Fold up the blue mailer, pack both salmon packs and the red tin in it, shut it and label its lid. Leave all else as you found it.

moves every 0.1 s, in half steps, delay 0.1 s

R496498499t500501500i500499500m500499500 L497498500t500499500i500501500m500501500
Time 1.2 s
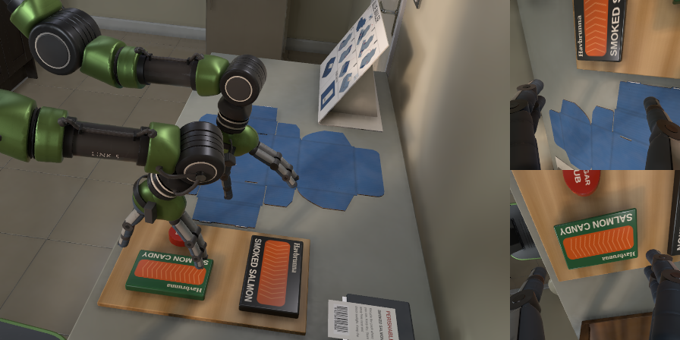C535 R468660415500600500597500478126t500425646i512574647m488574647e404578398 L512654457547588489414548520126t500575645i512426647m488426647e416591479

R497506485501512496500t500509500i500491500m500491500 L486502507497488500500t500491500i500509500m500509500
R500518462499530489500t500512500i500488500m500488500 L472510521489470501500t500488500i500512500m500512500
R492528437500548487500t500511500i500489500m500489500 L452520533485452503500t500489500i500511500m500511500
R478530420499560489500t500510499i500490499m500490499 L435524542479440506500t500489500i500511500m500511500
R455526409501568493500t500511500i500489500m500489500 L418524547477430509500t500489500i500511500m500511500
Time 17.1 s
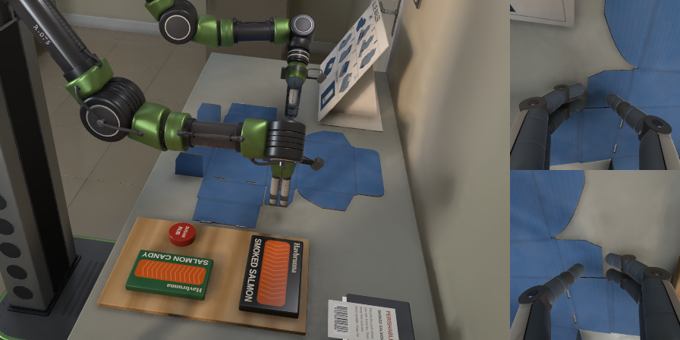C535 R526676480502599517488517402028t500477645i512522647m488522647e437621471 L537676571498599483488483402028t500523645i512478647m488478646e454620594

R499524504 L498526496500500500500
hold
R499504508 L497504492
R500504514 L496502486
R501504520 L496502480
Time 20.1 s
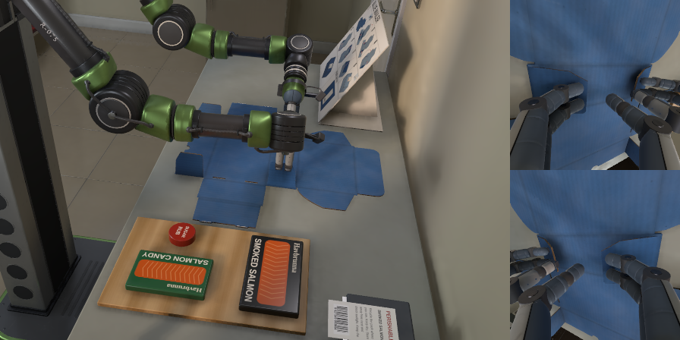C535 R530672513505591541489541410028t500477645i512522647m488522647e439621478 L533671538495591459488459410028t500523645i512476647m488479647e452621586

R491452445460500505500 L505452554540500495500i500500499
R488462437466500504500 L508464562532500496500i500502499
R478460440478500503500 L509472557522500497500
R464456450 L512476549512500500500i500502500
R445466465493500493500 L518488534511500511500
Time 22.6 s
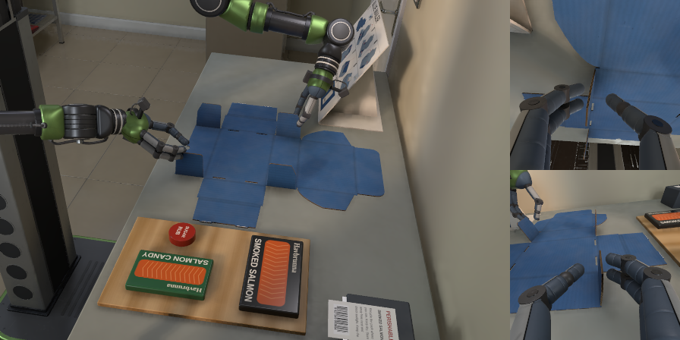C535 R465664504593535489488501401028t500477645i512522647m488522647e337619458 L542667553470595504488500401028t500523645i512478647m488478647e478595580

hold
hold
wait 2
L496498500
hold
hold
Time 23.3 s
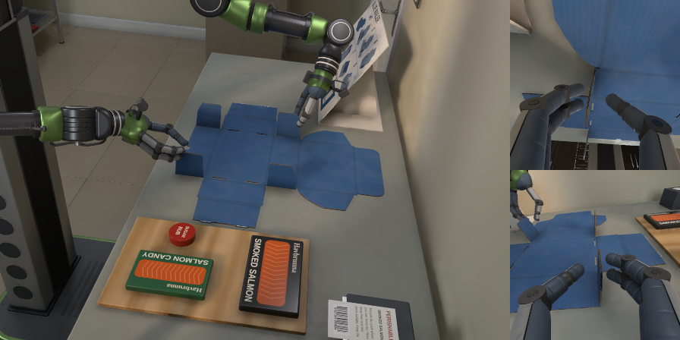C535 R465664504593534489488500401028t500477645i512522647m488522647e337619457 L542667553470595504488500401028t500523645i512478647m488478647e478595580

hold
R500524500t500505500i500495500m500495500 L492512503t500495500i500506500m500505500
R504548498 L486526504
R506570497i500495500m500495500 L483538506t500495500m500505500
R508570497t500505500i500495500m500495500 L485540506t500495500i500506500m500506500
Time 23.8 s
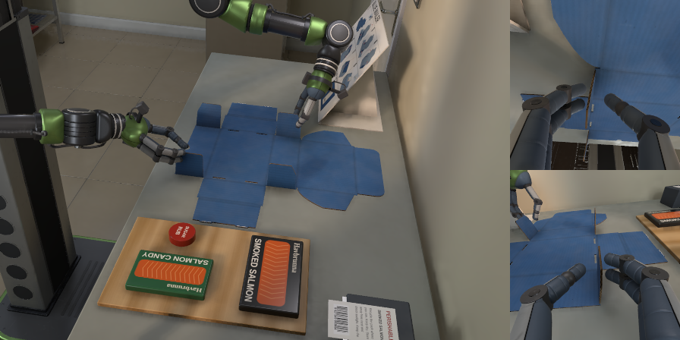C535 R465668504593534489488500401022t500480645i512519647m488519647e338620458 L541669554470595504488500401022t500520645i512482647m488481647e477596581

R504552498t500505500i500495500m500495500 L488528503500500500500t500495500i500506500m500506500
R500528500t500505500i500495500m500495500 L492516501t500495500i500506500m500506500
R498510502t500505500i500495500m500495500 Lt500495500i500506500m500506500
R499502504t500505500i500495500m500495500 Lt500495500i500506500m500506500
R499500504t500505500i500494500m500495500 L498498498t500495500i500506500m500506500
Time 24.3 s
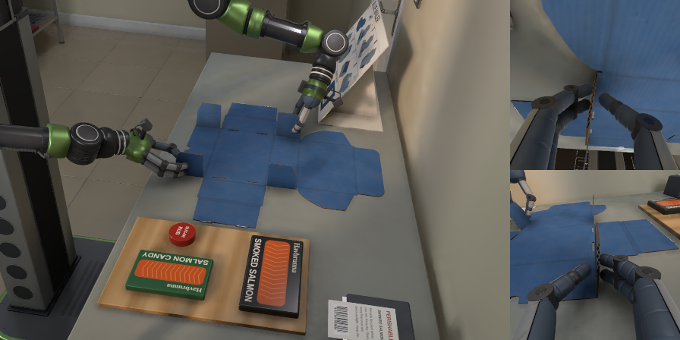C535 R467677504593534489488500401008t500487645i512513647m488513647e341622461 L540675554469595504488500401007t500513645i512489647m488488647e477597581

R497498506t500505500i500494500m500494500 L498498496t500495500i500505499m500506499
Rt500505500i500494500m500494500 Lt500499499i500502499m500502499
R499498504t500505498i500495498m500495498 Lt500489494i500510495m500509495
R500496504501500506500t500516491i500488493m500487493 L496496500498500496500t500478487i500518490m500517491
R502492502501500510500t500525483i500480488m500479488 L492492503495500491500t500472482i500524487m500522488
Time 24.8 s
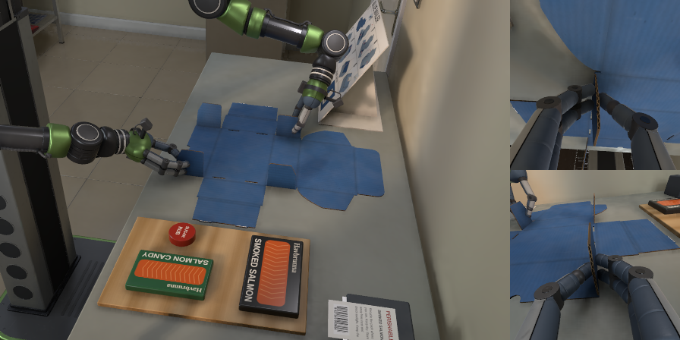C535 R467677505593534489488500401000t500491646i512508648m488509648e341622460 L540675554469595504488500401000t500509645i512493647m488493647e477596580

R502488502502500514500t500527482i500478488m500477487 L491492505495500489500
R504488500502500518500i500478488m500476487 L489490505492500485500t500474484
R508486501503500526500 L486488504492502481500
R512484499504500532500 L484488504489502475500
R514484496503500538500 L480486504486502471500
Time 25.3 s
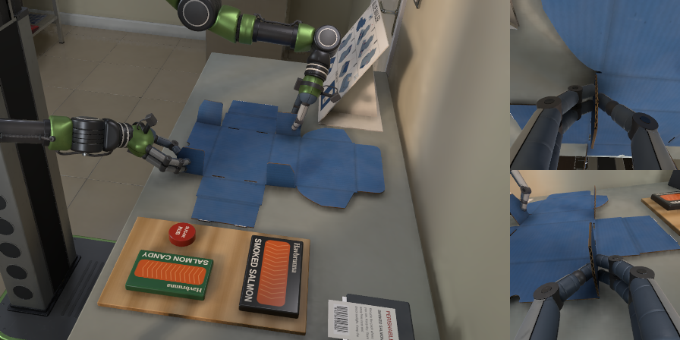C535 R468675505589544490488501401000t500494644i512507646m488508646e340622462 L539674554478598500487497401000t500507644i512494646m488494646e469607583

R516482496503500540500 L478486505486502469500
R518480496505502542500 L476486505486502468500
R520480498505502542500 L476488505486502468500
R522480497505500544500 L476488505486504468500
R524482497506500546500 L474488505486504466500
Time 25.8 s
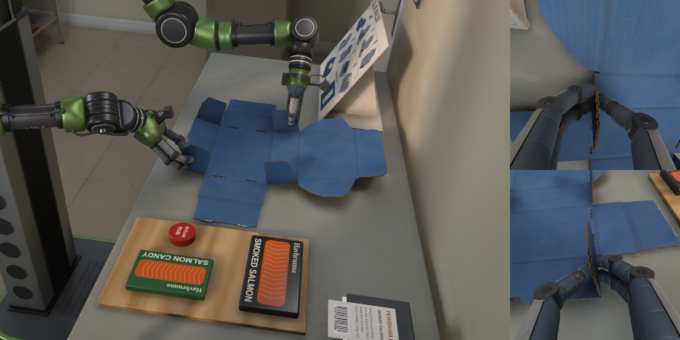C535 R470672504574567491488500401000t500494644i512506646m488509647e344626470 L536671555500600491485491402000t500508644i512493647m488494646e453620586

R526482499506500546500 L474490503485506464500i500525486
R528484498508500545500 L472492503485506464500
R528484498508500545500i500479490m500475486 L472492503485506464500
R530486498508500545500 L472492505485506462500
R530488500506500548500 L472494503485506462500
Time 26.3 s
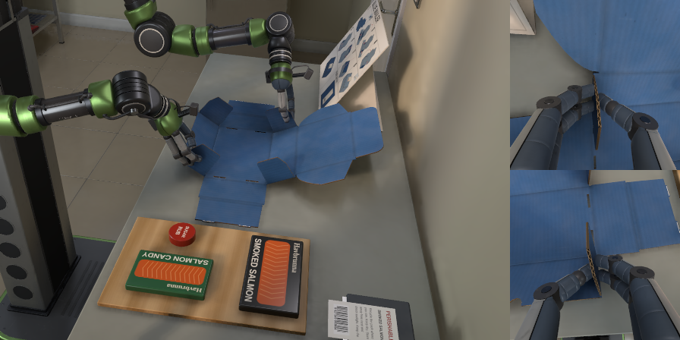C535 R475670503549587493488500401000t500494644i512506646m488509647e360633478 L532669557524595482479487403000t500508644i512493647m488494645e437629589

R530488500506500548500 L470496504487508461500
R530490500508500547500 L470498506487508461500
R530492500508500545500 L470498506487508461500
R530496500507498543500 L470500504487508461500
R530498498507498543500 L472500503489508461500
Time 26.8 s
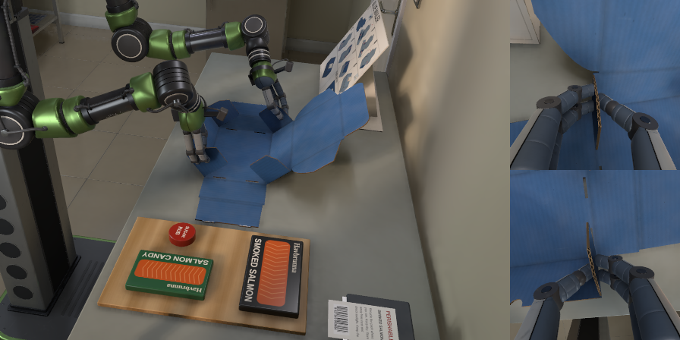C535 R480669503518598497487499401000t500494644i512507646m488509647e384637481 L528668558547584472471485406000t500508644i512493647m488494645e421635591

R530500500507498543500 L472502503489508461500
R532500500507500541500t500525485i500479489m500474485 L472504503489508461500
R532502500507500539500 L472506505491508461500
R530504500507500537500 L472508503493506461500
R528506500507500537500 L472510502493504463500t500475485i500526485m500520490
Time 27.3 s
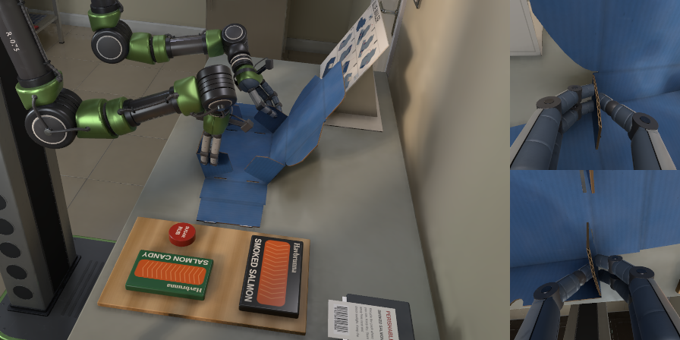C535 R485670502487599501487499401000t500494644i512507646m488509647e406635482 L523668559566566464462487408000t500508644i512493647m488494645e407637591

R524506501506500533500 L472510502493504463500
R520506501505498528500 L474512501496502464500
R516504500504498520500 L474514501496502466500
L474516501496502466500
L476516501496502468500
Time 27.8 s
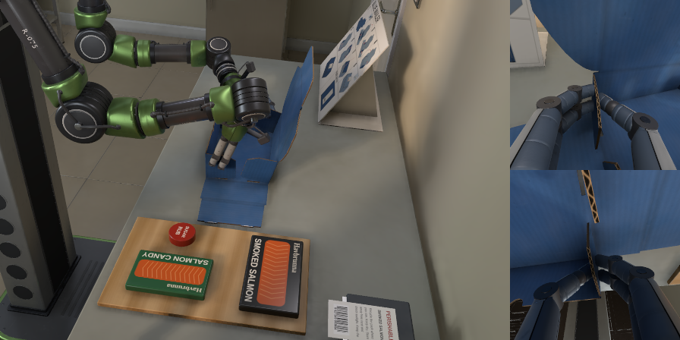C535 R489671502465593503488499401000t500494644i512507646m488508647e421630482 L519669560580545461459494409000t500508644i512493647m488494646e396637591

R502500504504500501500 L476518501496500468500
L480516499497500474500
L484514500498500482500
L490510499
R500498504502500498500
